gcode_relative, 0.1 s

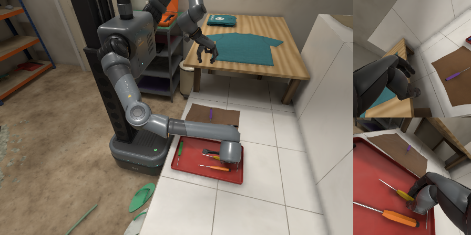R 596 -318 20, 0 1 -100, 9 100 1, 11, tips 17 31 123, 24 58 125, 6 59 124, -13 41 61. L 428 76 300, 0 9 -100, -98 -20 -2, 42, tips 17 -18 124, 26 -76 125, 6 -76 124, -13 -40 67. Base. Camera 539 -857 770, -21 69 -69, 96 27 -2

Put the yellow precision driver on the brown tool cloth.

T1 G91 G1 X-0.7 Y0.6 Z6.2 A0.0 B0.0 C0.0 S0.0
T2 G91 G1 X0.0 Y0.0 Z0.0 A0.0 B0.0 C0.0 S41.8
